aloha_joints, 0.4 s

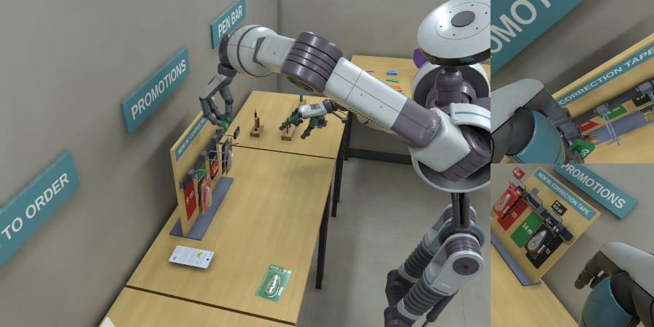R joints -2 42 16 125 60 -42 -22, 582 -374 170, 55 11 -83, 72 45 53, 66, tips 22 -1 153, 21 116 155, 8 55 93. L joints 140 17 -126 85 -74 72 -115, 750 32 427, -30 10 -95, -94 -19 27, 4, tips 21 -43 153, 34 -65 155, 9 -69 154. Torso joints 545. Base. Camera 247 1332 1183, 26 -79 -56, -96 -29 -4
[2.436, 0.299, -2.205, 1.484, -1.299, 1.250, -2.007, 0.04, 0.021, -0.043, 0.153, 0.034, -0.065, 0.155, 0.009, -0.069, 0.154, -0.035, 0.734, 0.275, 2.177, 1.051, -0.734, -0.392, 0.56, 0.022, -0.001, 0.153, 0.021, 0.116, 0.155, 0.008, 0.055, 0.093, 0.545, 0.000, 0.000, 0.000]

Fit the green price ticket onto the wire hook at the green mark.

[2.329, 0.172, -2.179, 1.579, -1.766, 1.374, -1.941, 0.00, 0.023, -0.049, 0.152, 0.033, -0.061, 0.154, 0.008, -0.067, 0.154, -0.035, 0.734, 0.274, 2.177, 1.052, -0.733, -0.393, 0.56, 0.022, -0.001, 0.153, 0.022, 0.116, 0.155, 0.008, 0.055, 0.093, 0.545, 0.000, 0.000, 0.000]
